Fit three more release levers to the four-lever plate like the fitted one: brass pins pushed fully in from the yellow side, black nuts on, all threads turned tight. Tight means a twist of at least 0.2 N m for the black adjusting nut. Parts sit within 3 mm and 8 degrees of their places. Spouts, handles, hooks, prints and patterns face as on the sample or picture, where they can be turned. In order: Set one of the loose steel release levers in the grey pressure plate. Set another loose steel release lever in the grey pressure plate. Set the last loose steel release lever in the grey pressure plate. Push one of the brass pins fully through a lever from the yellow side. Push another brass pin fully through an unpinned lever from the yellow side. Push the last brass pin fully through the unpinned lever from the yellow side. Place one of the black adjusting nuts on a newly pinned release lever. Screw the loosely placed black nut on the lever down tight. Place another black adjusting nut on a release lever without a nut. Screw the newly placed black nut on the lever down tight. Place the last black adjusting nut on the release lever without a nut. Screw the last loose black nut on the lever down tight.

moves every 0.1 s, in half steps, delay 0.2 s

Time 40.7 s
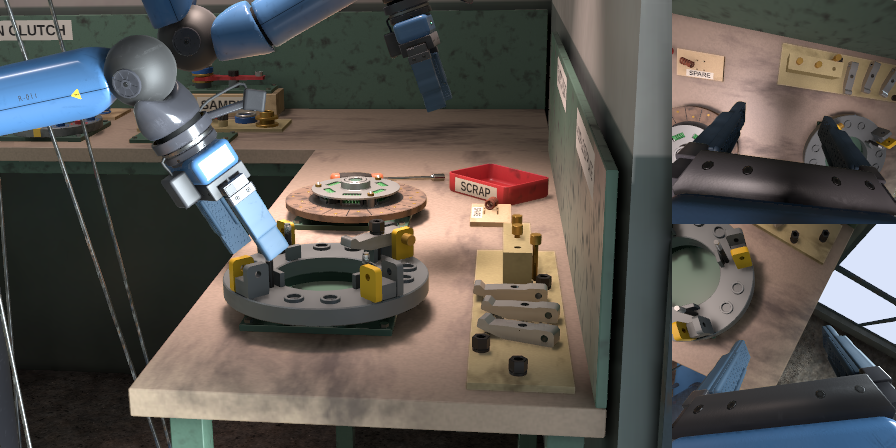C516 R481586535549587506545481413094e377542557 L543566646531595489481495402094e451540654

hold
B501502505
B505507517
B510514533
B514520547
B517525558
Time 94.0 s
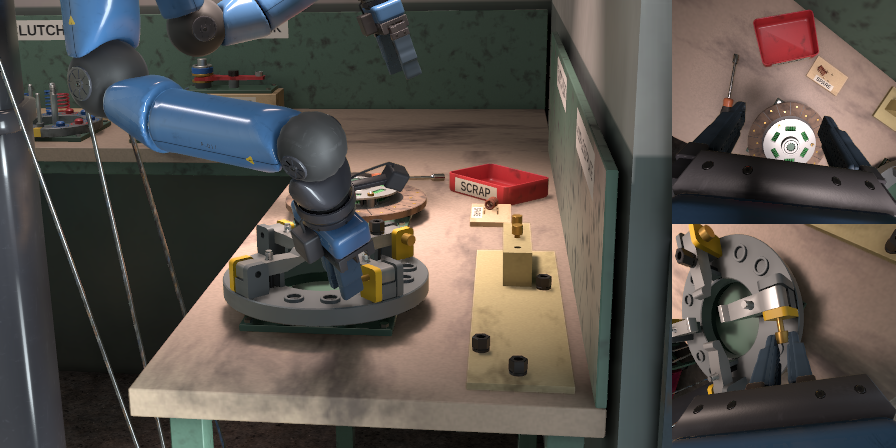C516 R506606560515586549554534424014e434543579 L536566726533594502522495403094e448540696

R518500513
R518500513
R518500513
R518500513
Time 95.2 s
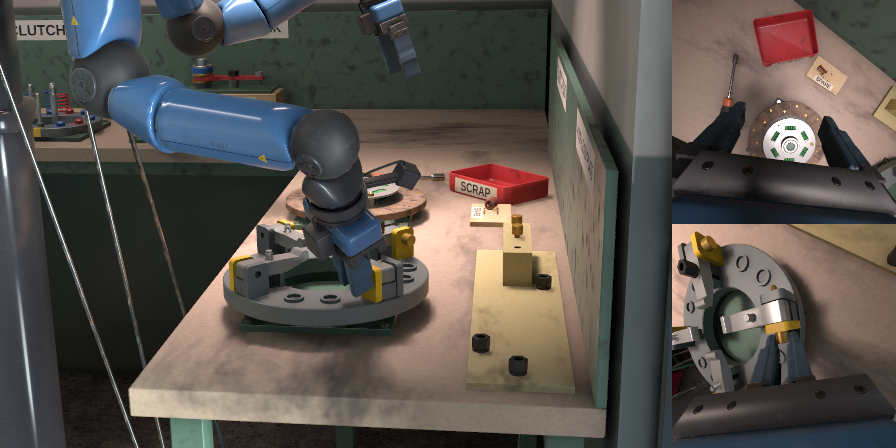C516 R509606562514586549554535424014e436543578 L536566726533594502522495402094e448540696

hold
hold
hold
hold
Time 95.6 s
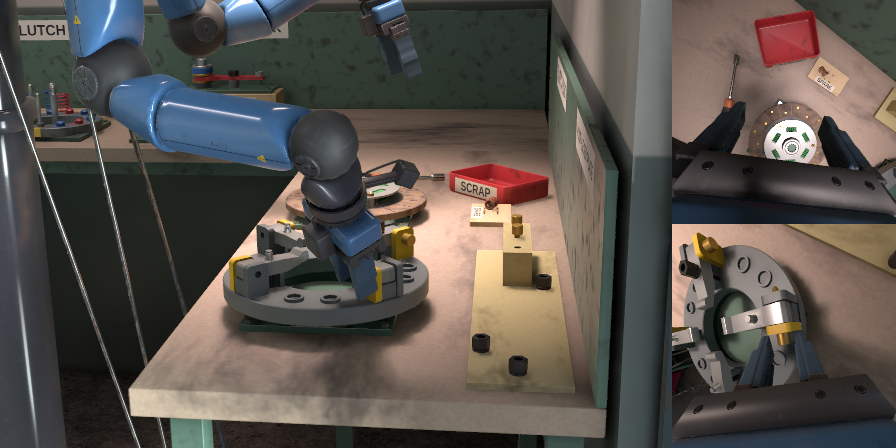C516 R509607563516585550555534424030e435543579 L536566727533595502522494403094e448540697

R500498500
hold
hold
hold
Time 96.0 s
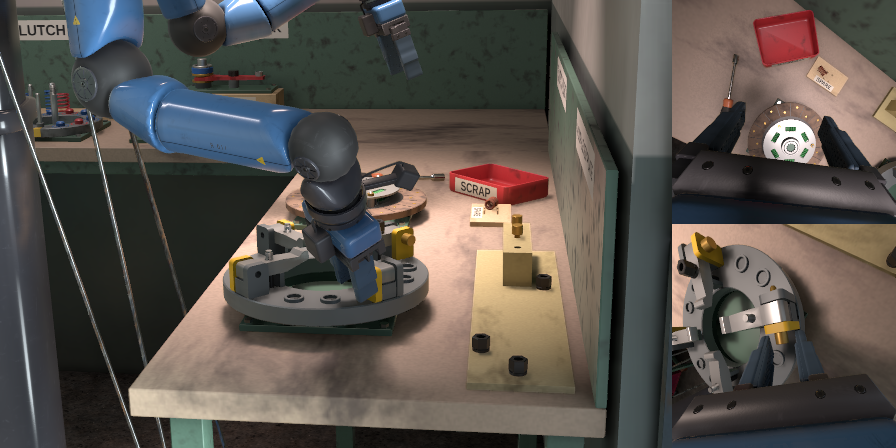C516 R509607562516585550555534424030e435543579 L536566726533595502522495403094e448540696

R490492494 L503498489504510498500
R483484484 L507500476506522499495
R480476467490504498500 L510504463511534499500
R482468449480508497500 L513508452514546497491
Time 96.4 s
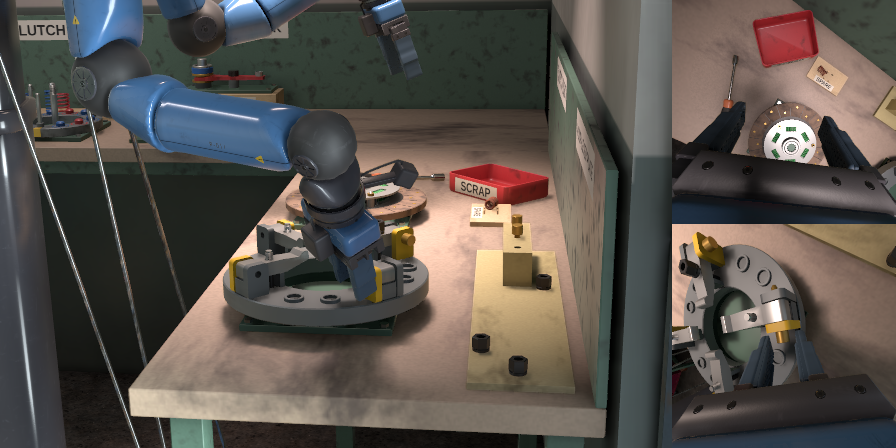C516 R508606562516585550555534424030e435543579 L537566725533594502519495402094e448540696

R489466429469512496500 L515510444516552496500
R496466412461514496500 L516514441518556495487
R501466400456516494500 L517516439518558495500
R503466396454516495500 L517516439518558495497
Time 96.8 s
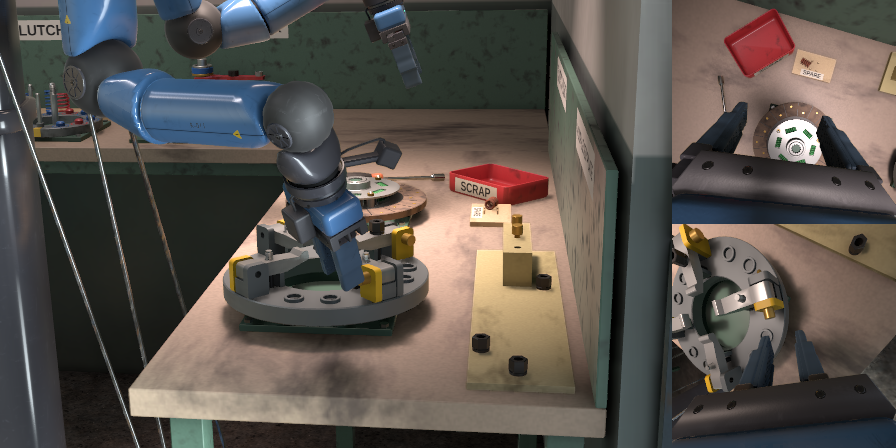C516 R504600551520591536551522417030e432543581 L540568715535594501486506401085e447540693

R503466396454516495500 L520516440520556494500
R503468396456516494500 L518516440520556494496
R502472406460516494500 L517516439519558492500
R502478419465512494500 L517516439519558492496
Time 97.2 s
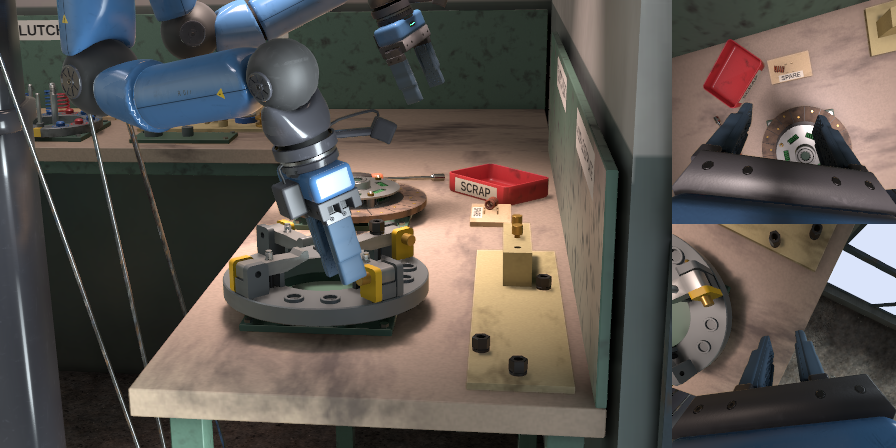C516 R505592528527596501541490409030e431543582 L544571702538592498446521419078e446541690

R502488440473508496500 L516516441520556494500
R503498462483506498500 L516518441521556493496
R502500483490504498500 L517518439520556491500
L517516439520556491496
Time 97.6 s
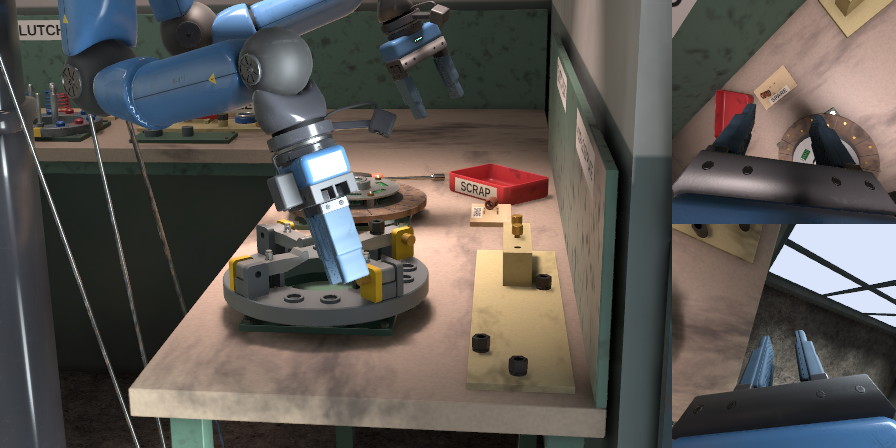C516 R506587512530592476532467411030e432543582 L547575690541591495421533449070e446541688

R500500500 L518516440520556491500
L518518440519556490496
L515518440519556490500
L515518440522556490496
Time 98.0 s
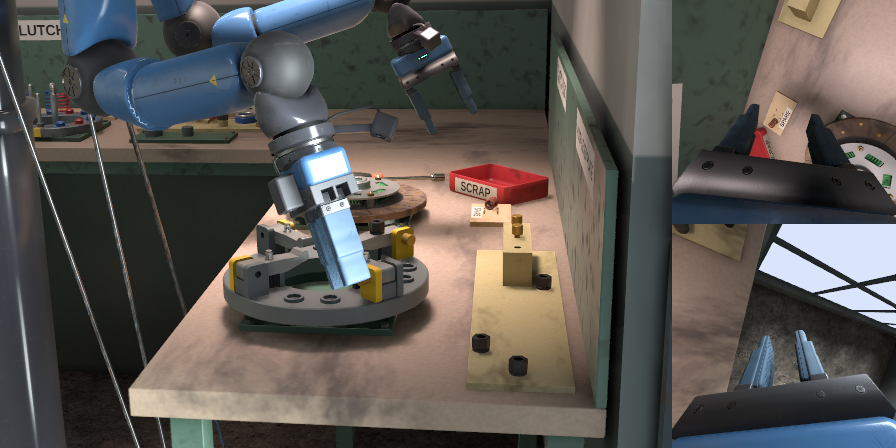C516 R506587508530591470529461413030e432543582 L552579677543590492410543493062e448540685

L518518440523554488500
L518518440521554489496
L515518440521556489500
L517518439523556488496
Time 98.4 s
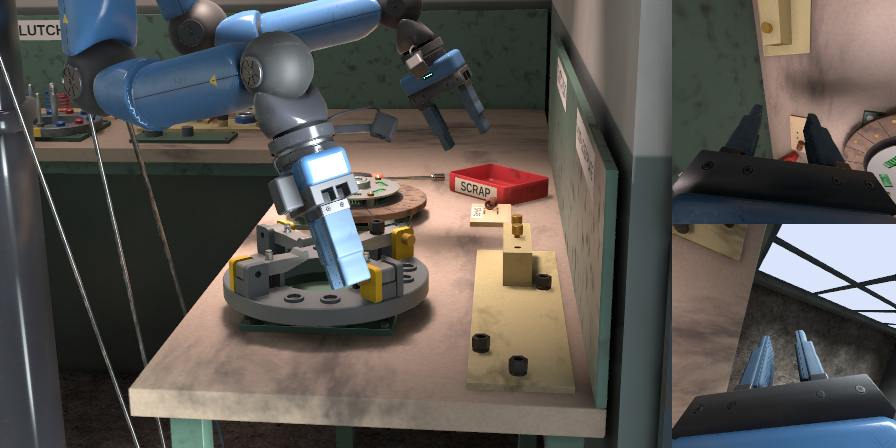C516 R506587508530591470529461413030e432543582 L556584661546588488423547543054e451539682

L517520439523554488500
L516518441522554486496
L516518441522554486500
L515520440522554486496
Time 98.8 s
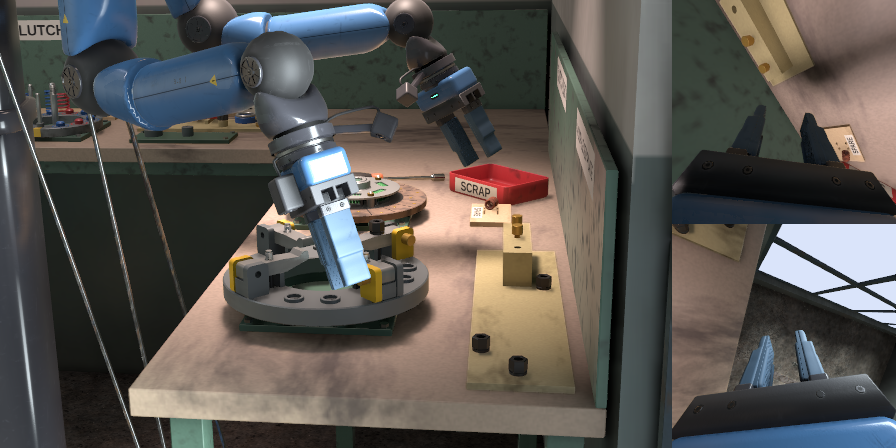C516 R506587508530591470529461413030e432543582 L560588648547587483453541578046e455538678

L515520440523554483500
L515518440523554483496
L516520441523554483500
L516520441523552483497
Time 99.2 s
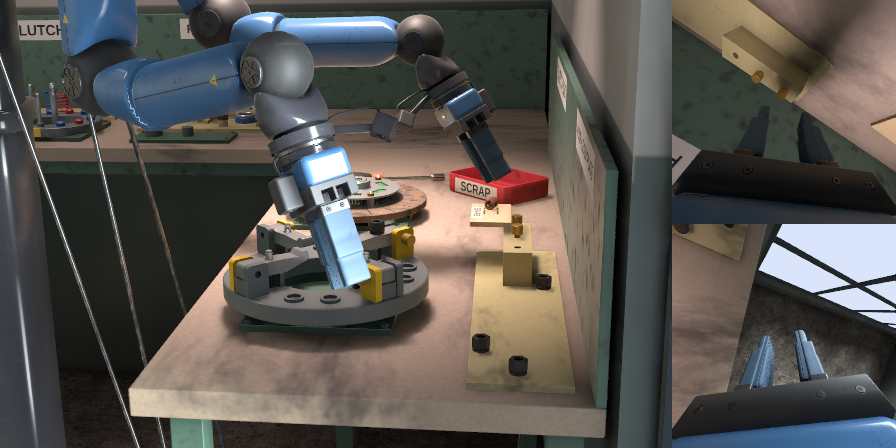C516 R506587508530591470529461413030e432543582 L564592636548585479488530595038e461535674

L515520447521548484500
L512518455518544486500
L507516467512532489500
L504512478510522493500
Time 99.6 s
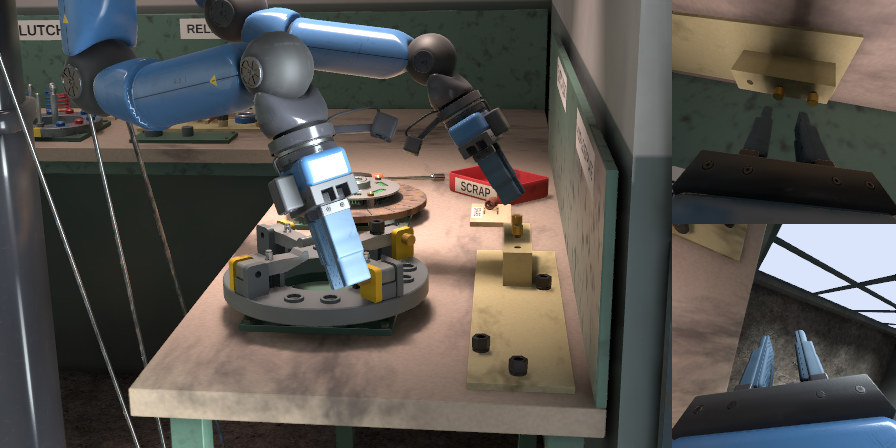C516 R506587508530591470529461413030e432543582 L568597622549583473534509593031e468530668

L502506490
hold
L500498500499500498500
hold
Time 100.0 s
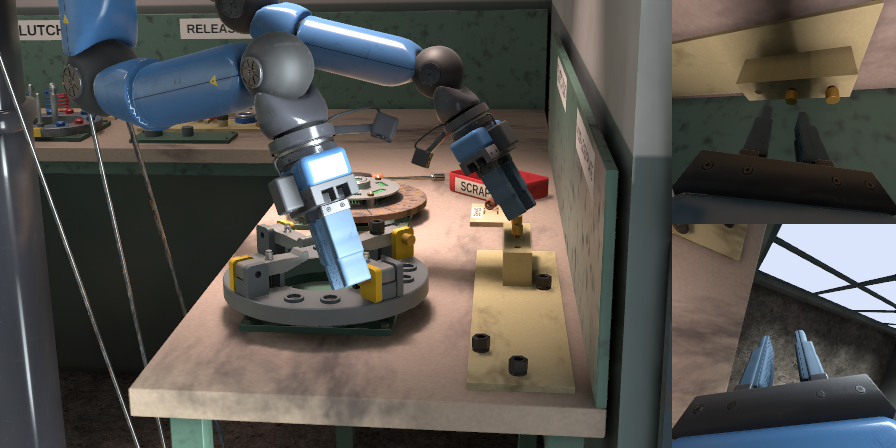C516 R506587508530591470529461413030e432543582 L569600616549582471551500586031e471527665

L500500500500500500500
hold
hold
L500506504
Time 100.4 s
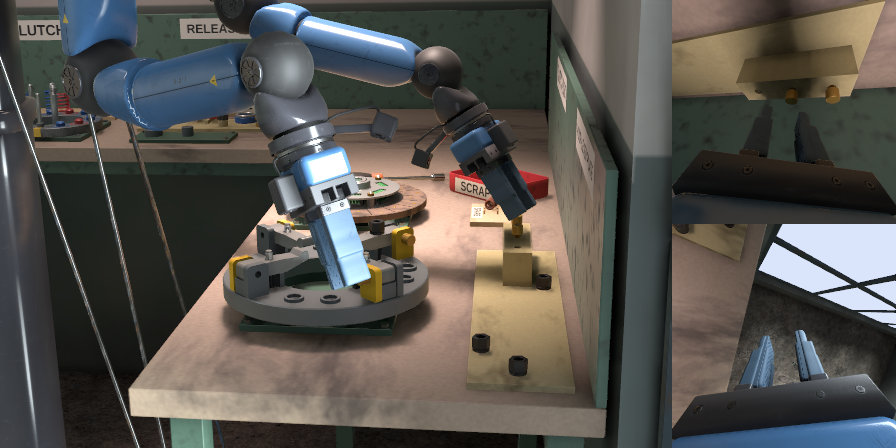C516 R506587508530591470529461413030e432543582 L569600616549582471551500586031e471528665

L501512506
L501518506
L503520505
L502520504
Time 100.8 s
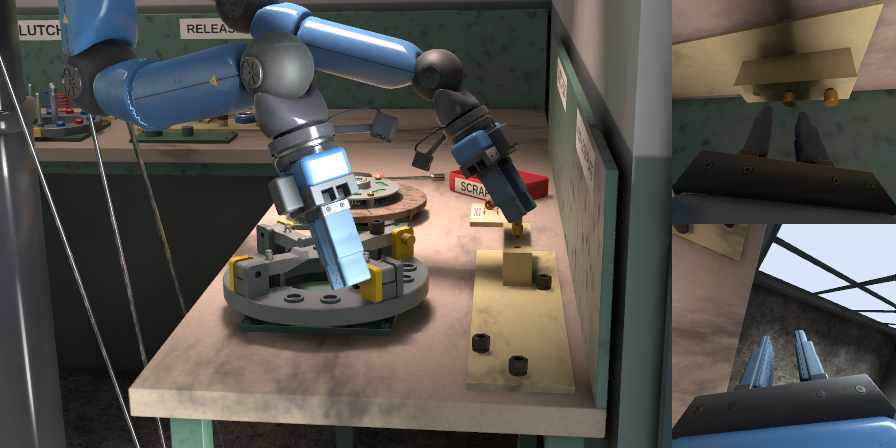C516 R506587508530591470529461413030e432543582 L570602617549582471551500586031e472527665

L501516502
hold
L498502501
hold
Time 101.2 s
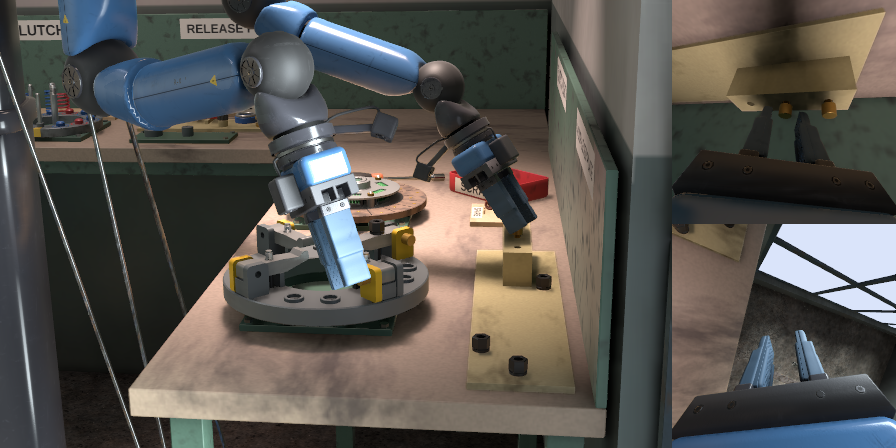C516 R506587508530591470529461413030e432543582 L570606618549582471551500586031e474525665

L498500501500500500469
L500500500
hold
hold
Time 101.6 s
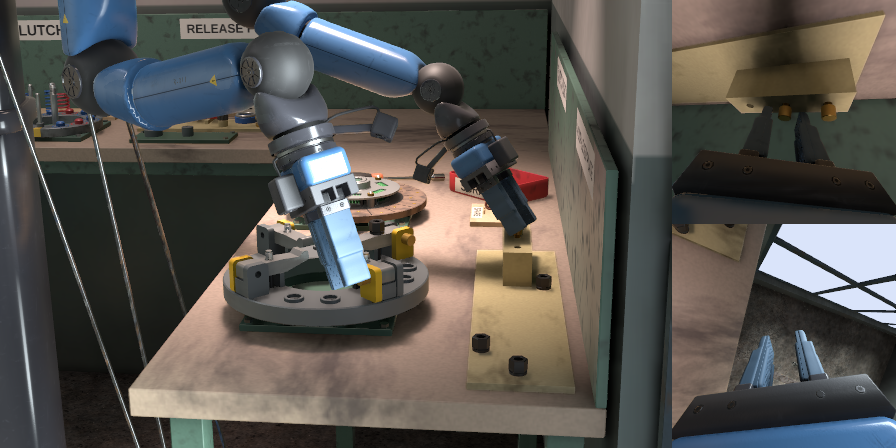C516 R506587508530591470529461413030e432543582 L570606618549582471551500586031e474525665

hold
hold
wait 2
L500488500
L500474500
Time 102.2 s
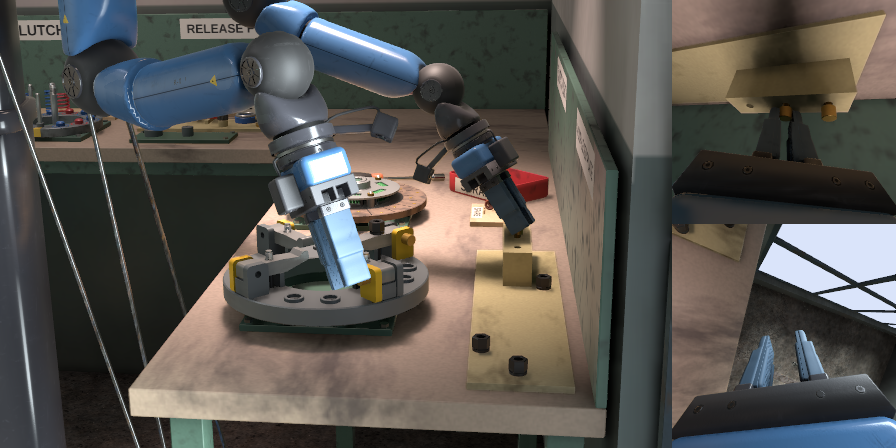C516 R506587508530591470529461413030e432543582 L570606618549582471551500586014e474525665

L498458501
L497446499501500502500
L489438501498498508500
L480440504495494516500
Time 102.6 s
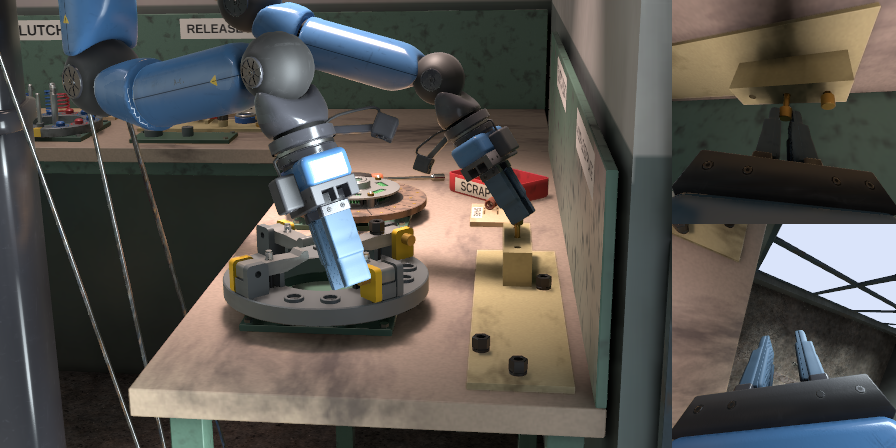C516 R506588508530591470529461413030e432543582 L570603618549582471551500586014e472527666

L452470512493488533500
L428498518489482547500
L414516521486480555500
L409524521485480558500
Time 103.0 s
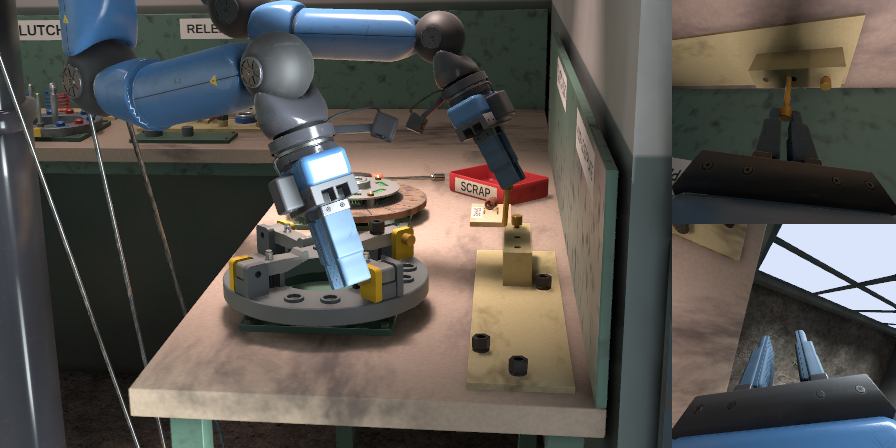C516 R506587508530591470529461413030e432543582 L564590619539587470546510588014e468530668

L409526521485480558500
L409530521486478559500
L410530519486478559500
L412528518486478559500
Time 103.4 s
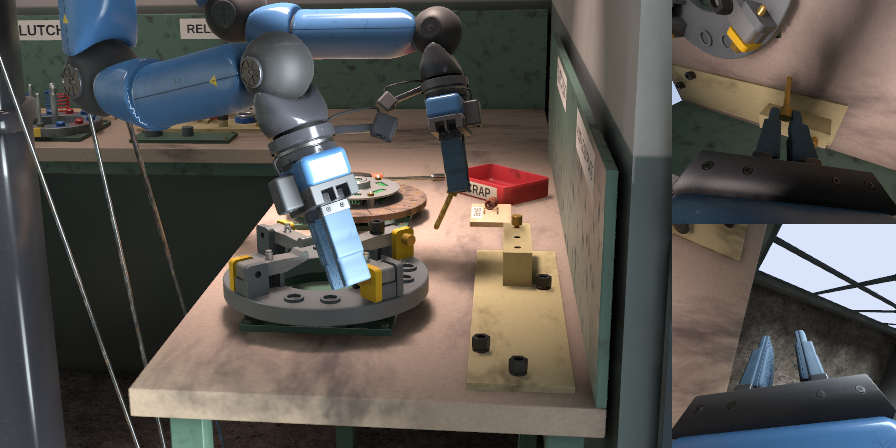C516 R506587508530591470529461413030e432543582 L545594623506593463522534591014e466532672

L412526518486478559500
L414526517485480558500
L415526516485480558500
L416524513487480557500
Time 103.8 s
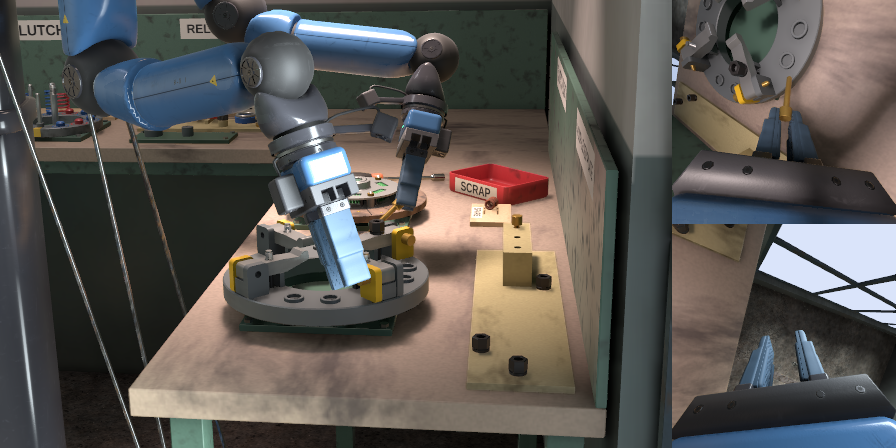C516 R506587508530591470529461413030e432543582 L525600627473583452488547588014e466533676

L426518510488482550500
L439512505489484540500
L458508498494490526500
L472504494498496513500
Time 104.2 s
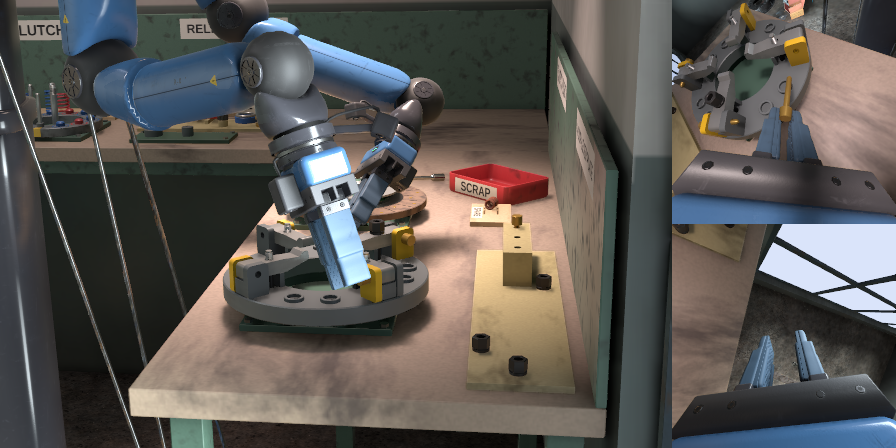C516 R506587508530591470529461413030e432543582 L508606630451561438456544578014e466533679

hold
hold
L500498500500500500500
L500500500
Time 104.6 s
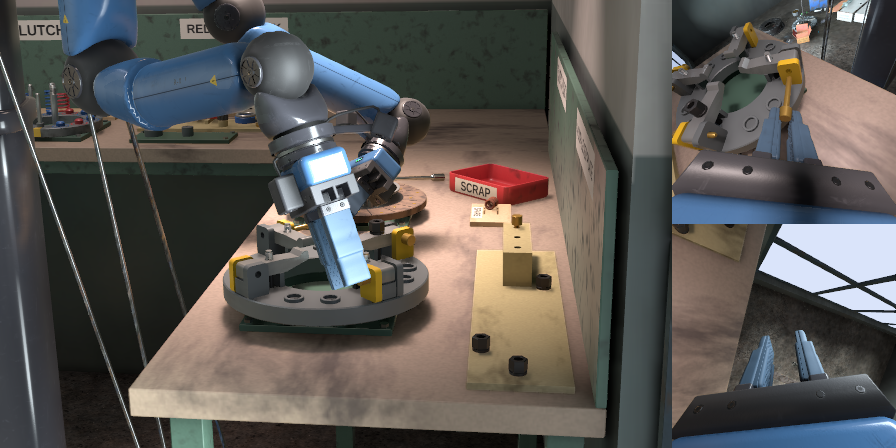C516 R506587508530591470529461413030e432543582 L501607629447553433447541574014e465534680

hold
hold
hold
L495498496499500503500
L492498493497500504500
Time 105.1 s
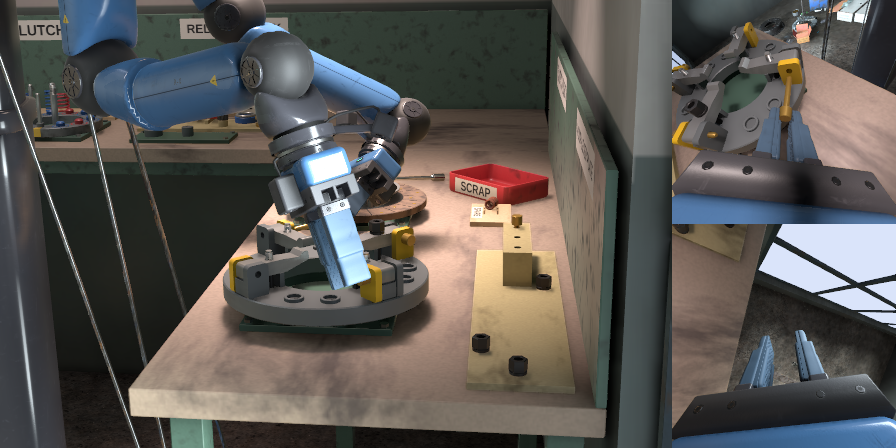C516 R506587508530591470529461413030e432543582 L501607629447553433447541574014e465534680

L492500493
L490500494
L490500494
L490500494
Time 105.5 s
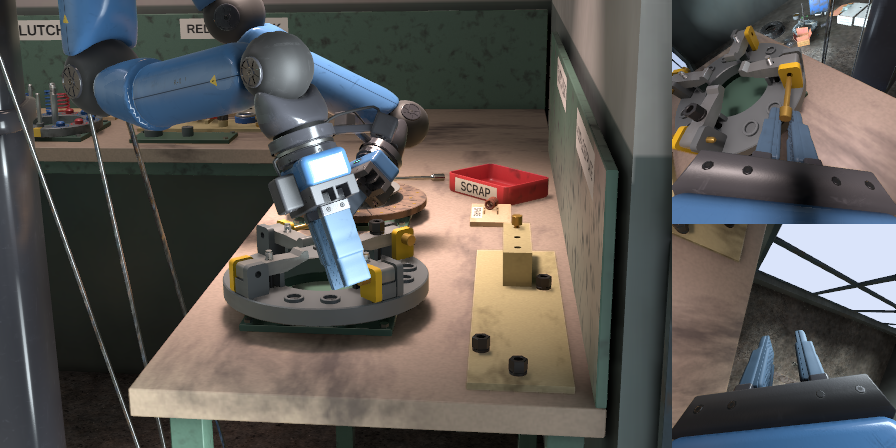C516 R506587508530591470529461413030e432543582 L499607627446551433446541574014e465534679

L490500494
L486500491
L483500489
L479500486
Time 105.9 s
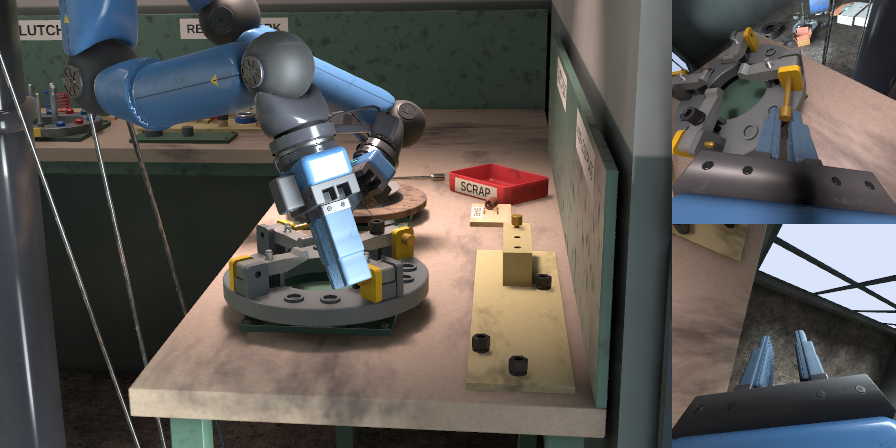C516 R506587508530591470530461413030e432543582 L499607627447551433446541574014e463534679

L478500484
L475502484
L473502483
L472502481
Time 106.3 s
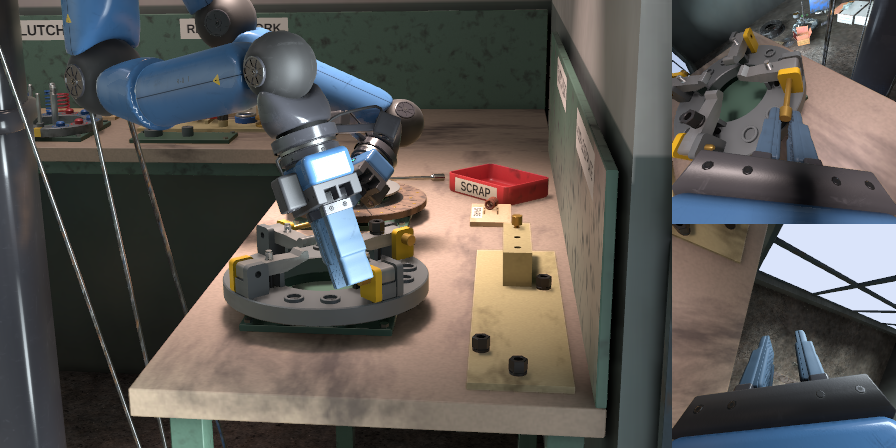C516 R507587509530591470530461413030e432543582 L498607626447552433447541574014e461535679

L472502481499502503500
L470502482
L469502480
L469502480
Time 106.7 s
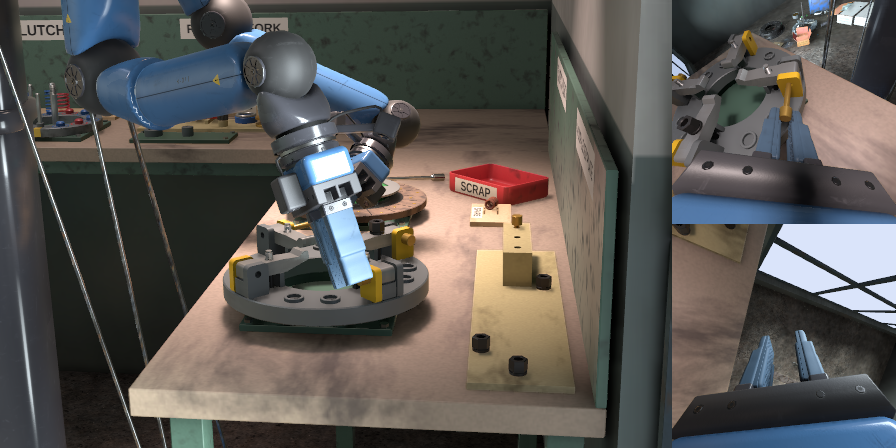C516 R506587509530591470530461413030e432543582 L496607625446552433447541574014e459536679

L470502482
L472502481
L472502481
L472502481
